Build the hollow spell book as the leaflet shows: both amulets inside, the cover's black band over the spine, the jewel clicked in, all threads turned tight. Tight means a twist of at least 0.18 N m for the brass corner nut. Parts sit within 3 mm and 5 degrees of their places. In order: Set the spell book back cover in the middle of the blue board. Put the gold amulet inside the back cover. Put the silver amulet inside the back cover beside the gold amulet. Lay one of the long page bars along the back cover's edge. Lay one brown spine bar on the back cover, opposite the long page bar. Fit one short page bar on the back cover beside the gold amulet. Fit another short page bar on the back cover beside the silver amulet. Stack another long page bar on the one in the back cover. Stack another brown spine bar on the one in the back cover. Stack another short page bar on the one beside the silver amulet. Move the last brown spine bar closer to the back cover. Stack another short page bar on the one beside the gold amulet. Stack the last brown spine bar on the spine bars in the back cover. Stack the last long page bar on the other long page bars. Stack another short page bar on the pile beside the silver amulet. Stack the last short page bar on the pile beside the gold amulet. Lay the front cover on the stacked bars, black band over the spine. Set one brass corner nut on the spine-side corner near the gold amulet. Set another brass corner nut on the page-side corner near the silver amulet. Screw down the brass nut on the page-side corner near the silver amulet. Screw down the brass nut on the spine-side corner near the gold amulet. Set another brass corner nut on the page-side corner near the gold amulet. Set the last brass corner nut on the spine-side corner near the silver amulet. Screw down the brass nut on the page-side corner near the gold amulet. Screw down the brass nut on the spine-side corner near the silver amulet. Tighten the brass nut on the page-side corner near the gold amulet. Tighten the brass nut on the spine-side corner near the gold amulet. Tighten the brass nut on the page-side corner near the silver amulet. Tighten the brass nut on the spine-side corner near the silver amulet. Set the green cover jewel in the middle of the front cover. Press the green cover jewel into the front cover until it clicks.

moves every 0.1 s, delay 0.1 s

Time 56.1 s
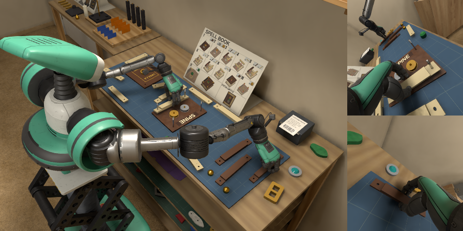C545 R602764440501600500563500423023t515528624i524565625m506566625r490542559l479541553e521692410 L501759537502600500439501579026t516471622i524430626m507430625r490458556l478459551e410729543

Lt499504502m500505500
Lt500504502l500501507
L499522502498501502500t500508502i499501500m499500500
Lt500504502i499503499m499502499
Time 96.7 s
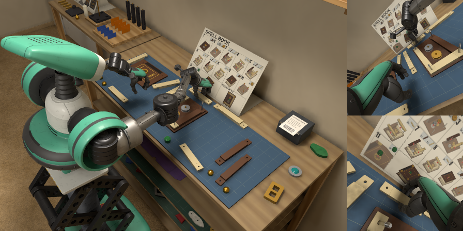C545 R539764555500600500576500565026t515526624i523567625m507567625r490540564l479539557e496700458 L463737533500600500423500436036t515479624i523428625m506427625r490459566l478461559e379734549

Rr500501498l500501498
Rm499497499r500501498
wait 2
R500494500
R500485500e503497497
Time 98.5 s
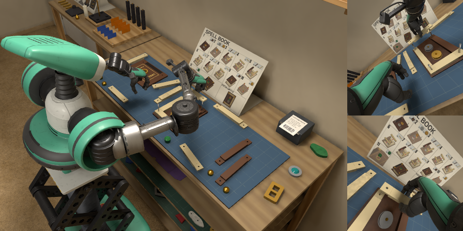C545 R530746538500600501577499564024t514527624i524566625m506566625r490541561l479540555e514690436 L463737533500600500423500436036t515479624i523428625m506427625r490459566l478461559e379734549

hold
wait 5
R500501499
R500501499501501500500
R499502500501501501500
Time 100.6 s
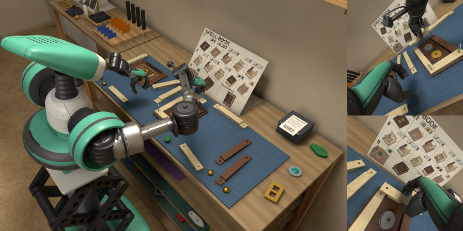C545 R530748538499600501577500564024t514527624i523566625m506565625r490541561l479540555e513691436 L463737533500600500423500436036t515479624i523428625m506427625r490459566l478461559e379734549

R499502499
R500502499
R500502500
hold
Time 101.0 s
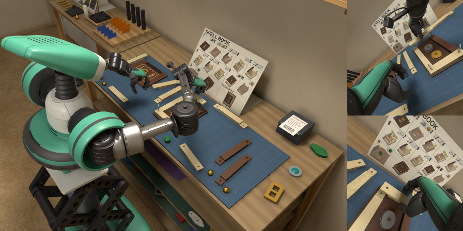C545 R529749538499600501577499564024t514527624i524566625m507566625r490541561l479540555e514692436 L463737533500600500423500436036t515479624i523428625m506427625r490459566l478461559e379734549

hold
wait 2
R500504500
R500508500
R500511500
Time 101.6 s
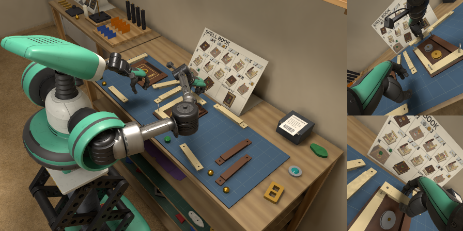C545 R529750538499600501577499564024t514527624i524566625m507566625r490541561l479540555e513692436 L463737533500600500423500436036t515479624i523428625m506427625r490459566l478461559e379734549

R500511500499500500500
R501512500
R501513500
R501513500e499503500
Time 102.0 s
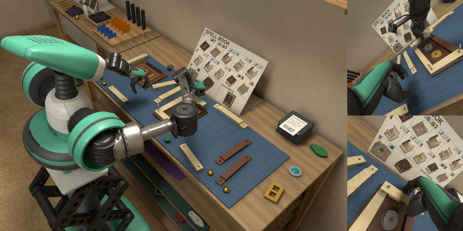C545 R530755538499600501577500564024t514527624i524566625m507566625r490541561l479540555e513694437 L463737533500600500423500436036t515479624i523428625m506427625r490459566l478461559e379734549

R500510500502500501500e500502499
R500506500503500502500t501503500m499499500
R500504499503500502500
R500503499
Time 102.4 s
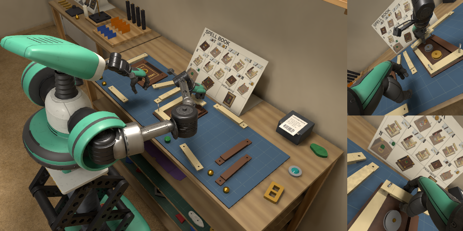C545 R530759538498600503577500564020t514529624i523564624m507565625r490541561l479540555e513696436 L463737533500600500423500436036t515479624i523428625m506427625r490459566l478461559e379733549

R501501499500500500500t501502500m500499500
hold
R500499500m500499500
Ri500499501m500499500
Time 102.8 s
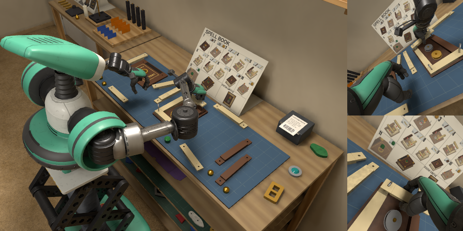C545 R530760538497600504577500564019t515530624i523564624m506563625r490541561l479540555e513697436 L463737533500600500423500436036t515479624i523428625m506427625r490459566l478461559e379733549

R500500500
R500501500499500499500t500500499i500500501m500501500r500500501l500500501
Rt500497500i500503500m500504500r500500502l500499503
R500502500498500498500t500494501i500505500m500506501l500499504
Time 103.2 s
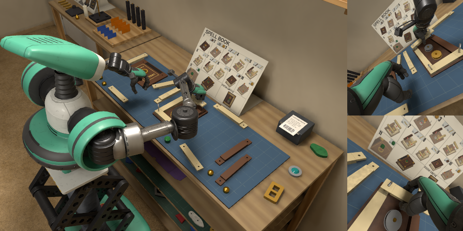C545 R530760538498600503577500564018t515531624i523564625m506563625r490541561l479540555e513697436 L463737533500600500423500436036t515479624i523428625m506427625r490459566l478461559e379733549

R500502500t500496501i500504500m500504500r500500502
R499502500498500498500t500495500i500505500m500505500r500500502
R500502500t500497500i500502500m500502500r500500502
Rt500496500i500504500m500504500r500500502
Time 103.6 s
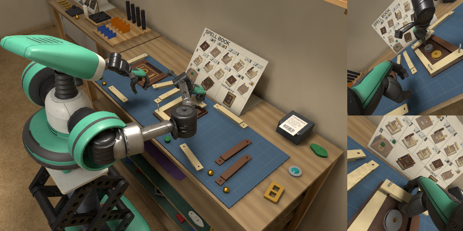C545 R530761538500600501577500564027t515526624i524568625m506568625r490541564l478539559e512697437 L463737533500600500423500436036t515479624i523428625m506427625r490459566l478461559e379733549

R500500500t500497500
hold
hold
hold
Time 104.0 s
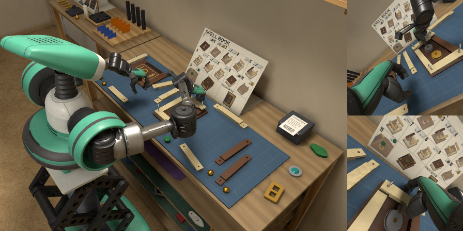C545 R530761538501600500577499564036t515522624i524572625m506572625r490541566l478539559e512697438 L463737533500600500423500436036t515479624i523428625m506427625r490459566l478461559e379733549

hold
hold
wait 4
R499499499
hold
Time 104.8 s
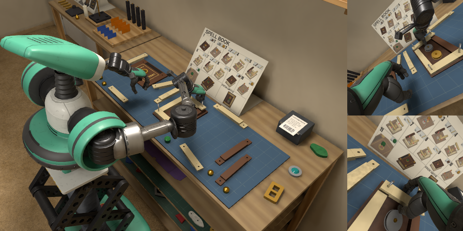C545 R530761538501600500577499564037t515521624i524573625m506573625r490541566l478539559e512697438 L463737533500600500423500436036t515479624i523428625m506427625r490459566l478461559e379733549

R499499499
hold
hold
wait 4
R499492500 L503501502500504500500
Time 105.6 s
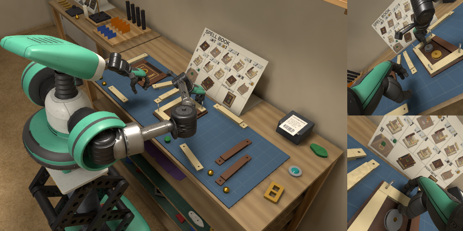C545 R530761538501600500577499564037t515521624i524573625m506573625r490541566l478539559e512697437 L463737533500600500423500436036t515479624i523428625m506427625r490459566l478461559e379733549

R500483500 L507502505500509500500
R500468500 L513504510500516500500
R501457497500499500500 L518507515500523500500
R506456484500492500500e511478477 L522509518500529499500
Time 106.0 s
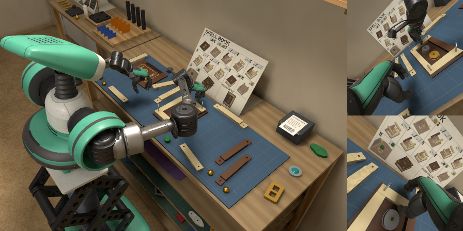C545 R530754538501600500577499564037t515521624i524573625m506573625r490541566l478539559e513694437 L467738535499600500416500446036t515479624i523428625m506427625r490459566l478461559e377733549

R513464468500485500500 L525509519500532499500
R518479454500479500500 L527508520500532499500
R521492446500475501500 L527508520500532499500
R522500443500474501500 L527509519500533499500
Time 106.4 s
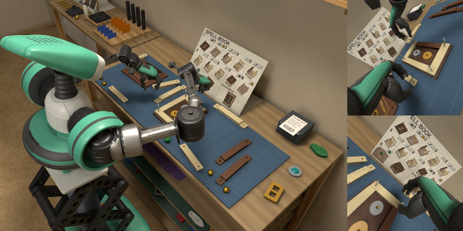C545 R534739526502600500563499577037t515521624i524573625m506573625r490541566l478539559e519687421 L477742543499600500401499488036t515479624i523428625m506427625r490459566l478461559e378730551

R522501442500473501500e502504438 L526510520500533499500
R522501443500473501500 L525510520500532499500
R522501443500473501500 L525509520500532499500
R522502442500473500500 L525509519500532500500
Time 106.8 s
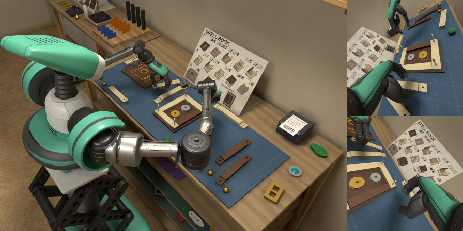C545 R543739502501600501529499596037t515521624i524573625m506573625r490541566l478539559e520689395 L488746552500600500407500536036t515479624i523428625m506427625r490459566l478461559e389728551

R523501442500473500500 L524510519501530499500
R523501442500473501500 L519516515501524499500
R522501443500473501500 L513522510500517500500
R522501443500473501500e496500488 L506520506500509500500
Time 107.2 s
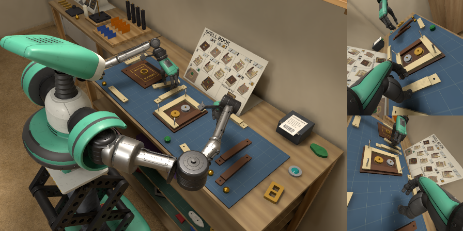C545 R552739477501600501490499600037t515521624i524573625m506573625r490541566l478539559e517693380 L498751559501600499430501571036t515479624i523428625m506427625r490459566l478461559e408720549

R522501442499473501500 L502514503501503499500
R522500443499473500500 L500508501
R521503444500474500500 L499502501501500500500
R518517453500478501500
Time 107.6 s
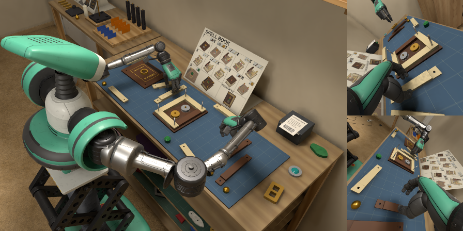C545 R561739453501600501453499588037t515521624i524573625m506573625r490541566l478539559e515693376 L500758560501600499436501577036t515479624i523428625m506427625r490459566l478461559e413720547

R513532464499484501500
R507539480499491501500
R503537493499496500500
R500527499
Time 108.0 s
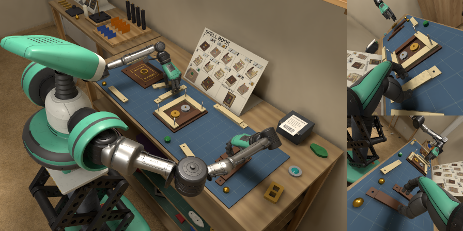C545 R567750438499600502433498574037t515521624i524573625m506573625r490541566l478539559e516697379 L500758560501600500436501577036t515479624i523428625m506427625r490459566l478461559e412720547

R499516500e500501502
R500506500
R500501500
hold
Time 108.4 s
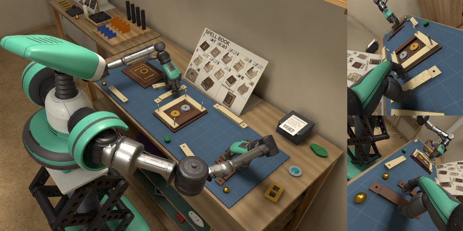C545 R567758438500600502432499573037t515521624i524573625m506573625r490541566l478539559e516698380 L500758560501600500436501577036t515479624i523428625m506427625r490459566l478461559e412720547

hold
hold
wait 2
R501503500499501499500 L500503500
R501507500 L501508500
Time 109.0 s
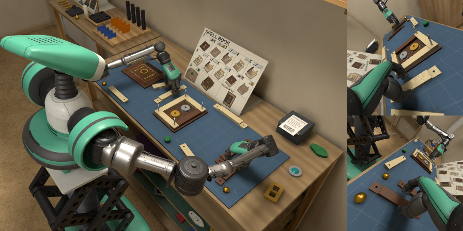C545 R567758438500600501432499573037t515521624i524573625m506573625r490541566l478539559e516698380 L500758560501600500436501577036t515479624i523428625m506427625r490459566l478461559e412720547

R501512500 L501512500
R500513500t500503500i500497500m500497500 L500513500t500497500i500502500m500502500
R500511500t500505500i500491500m500492500 L499511500500501500500t500492500i500507500m500508500
R500507500i500495500m500493500 L499508500t500499500i500499500m499500500
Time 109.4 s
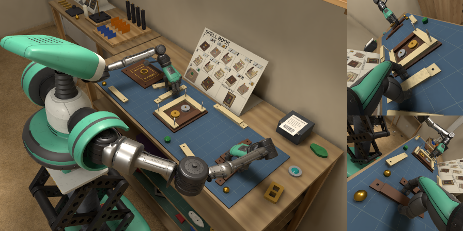C545 R567764438500600500433500574034t515522624i524571626m506571625r490541566l478539559e517700381 L500763560501600500436500577034t515477624i523429625m506429625r490459566l478461559e413721546

R500503500t500504500i500494500m500495500 Lt500498500i501500500m500501500r500500499l501500499
Rt500502500i500498500m500500499 Lt500498500i500501500r500500498
Rr500500499l501500499 Lm500502500l500500498
Rr500500498
Rl500500498 Lr500500499l500500499
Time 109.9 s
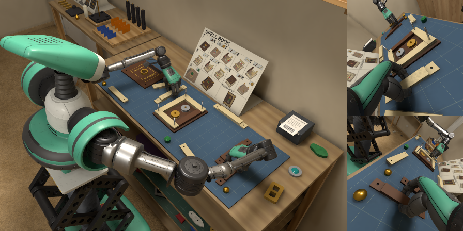C545 R567765438500600501433500574027t515524625i524566626m506567625r490541565l479539559e517701382 L500765560501600500437501578028t515474625i524431625m506431625r490460564l479461558e413721545

L500500500t500498499m500501500
Rl500500499
Rr500500499 Lm500501500
hold
hold
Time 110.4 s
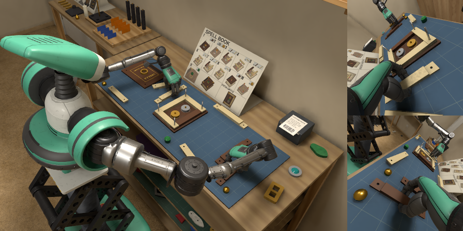C545 R567765438500600500433500574027t515524625i524566626m506567624r490540564l479539557e517701382 L500765560501600500437501578028t515474624i524431625m506431625r490460564l479461557e413721545

L500493500
L500484500
Rt500503499i500498499m500498500 L500470500
L500459498
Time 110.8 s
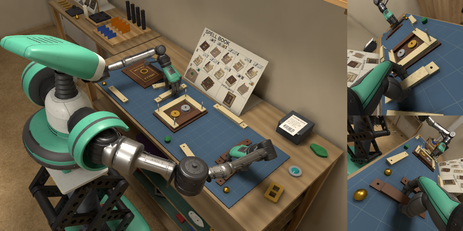C545 R567765438500600500433500574027t515525625i524566626m506567624r490540563l479539557e517701382 L500762560501600500437501578027t515474624i524431625m506432625r490460564l479461557e413721546

L501453489
L502457477
Rm500499500 L503472463
Rt501502500 L504489454499501501500
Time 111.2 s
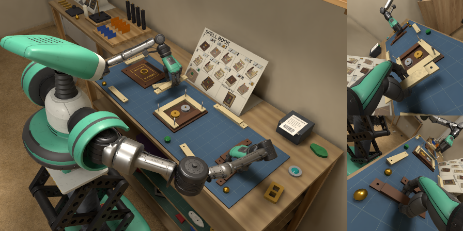C545 R567765438500600500433500574026t515525624i524565625m506566625r490540563l479539557e517701382 L500746557501600500437501578027t515474624i524431625m506432625r490460564l479461557e413717548

L504500456
L503504466
L502508480
L501509492
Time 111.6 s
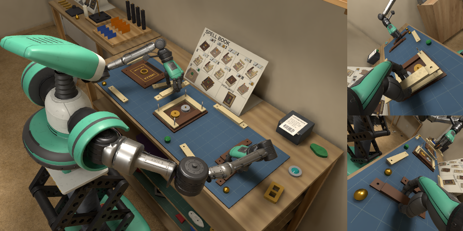C545 R567765438500600501433500574026t515525624i524565625m506566625r490540563l479539557e517701382 L502741538500600500438500578027t515474624i524431625m506432625r490460564l479461557e413721545

L500506498
hold
hold
hold
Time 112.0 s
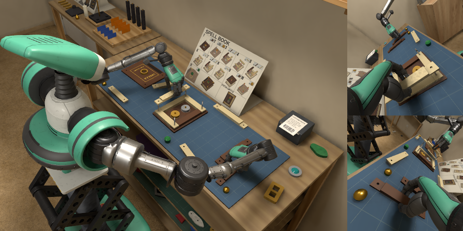C545 R567765438500600501433500574026t516525624i524565625m506566625r490540563l479539557e517701382 L502744536500600499438501578027t515474624i524431625m506432625r490460564l479461557e412723545

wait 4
L499500500500501499500
L499501500m500501499
L499502500
L500503500i500501500
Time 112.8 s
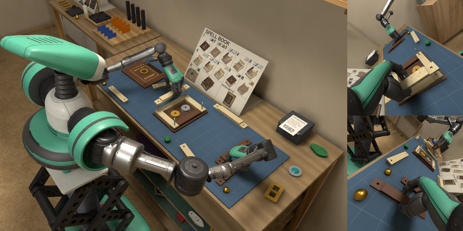C545 R567765438500600500433500574026t516525624i524565625m506566625r490540563l479539557e517701382 L502745536501600499438501579027t515474624i524431625m506432625r490460564l479461557e412723545

L500504500m500501500
L499503501
hold
L499500500
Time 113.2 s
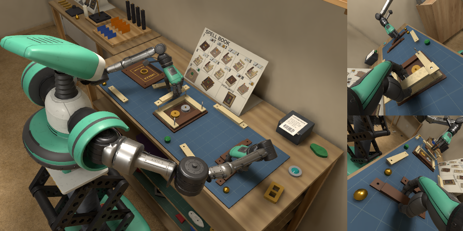C545 R567765438500600500433500574026t516525624i524565625m506566625r490540563l479539557e517701382 L502746536501600499438501579027t515474624i524432625m506432625r490460564l479461557e412724545

L500500499
L501501499501500500500
hold
L501500499
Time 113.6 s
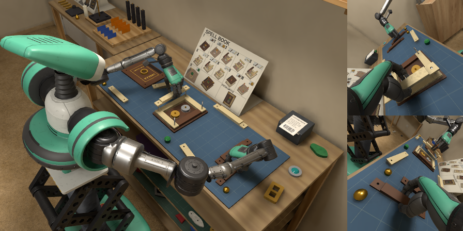C545 R567765438500600500433500574026t516525624i524565625m506566625r490540563l479539557e517701382 L502746536501600500438501579027t515474624i524432625m506432625r490460564l479461557e412724545

hold
L500500501
L499501501
L499502501
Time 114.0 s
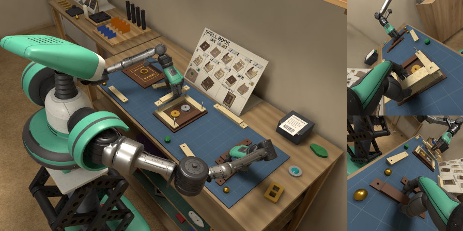C545 R567765438500600500433500574026t516525624i524565625m506566625r490540563l479539557e517701382 L502747536501600500438500579027t515474624i524432625m506432625r490460564l479461557e412724544

L499502500
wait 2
L500500500
Rt499502500
hold
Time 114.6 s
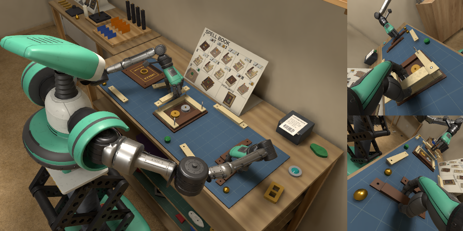C545 R567765438500600500433500574026t516525624i524565625m506566625r490540563l479539557e517701382 L502747536501600500438500579027t515474624i524432625m506432625r490460564l479461557e411725544

hold
L500504500
L500509500499500500500
L499512500
L499511500
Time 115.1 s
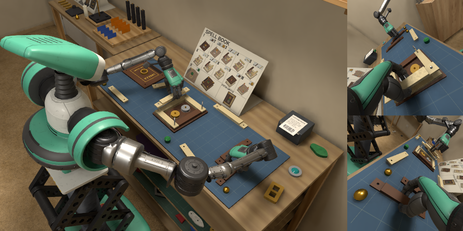C545 R567765438500600500433500574026t515525625i524565625m506566625r490540563l479539557e517701382 L502750536501600499438501579027t515474624i524432625m506432625r490460564l479461557e411725544

L500511500
L500512500e498501501
L500512500
L499511501499500500500t500499500
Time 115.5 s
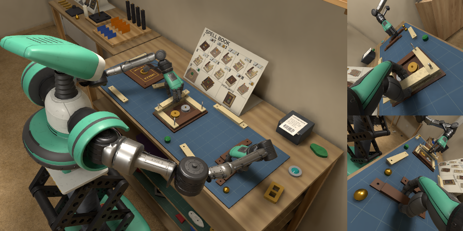C545 R567765438500600501433500574026t515525625i524565625m506566625r490540563l479539557e517701382 L502755536501600499438501579027t515473624i524432625m506432625r490460564l479461557e410727544

L499509501
L499506501t500501500i500499500m500499500
L499503501t500502500i500498500m500498500
Lt500503500i500498500m500498500
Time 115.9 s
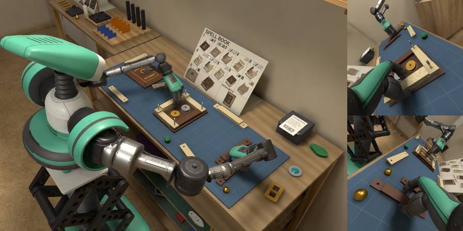C545 R567765438500600501433500574026t515525625i524565625m506566625r490540563l479539557e517701382 L502758536501600498438502579028t515474624i524431625m506431625r490460564l479461557e410728543

Lt500503500i500498500m500498500
Li500498500
Lm500499500
Lm500499500r500500501l500500501
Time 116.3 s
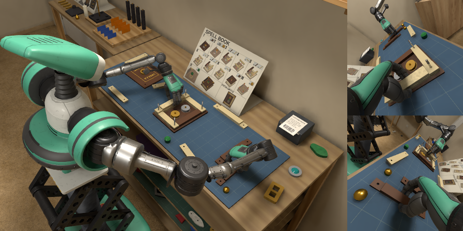C545 R567765438500600500433500574026t515525625i524565625m506566625r490540563l479539557e517701382 L502759537501600498438502579034t514477624i524428625m506429625r490460564l479461557e409728543

Lt500501500r500500502
Ll500500502
Lt500502500
Lr500500501
R500499500 L500499500
R500493500t501503499 L500493500
R500484500 L500483500
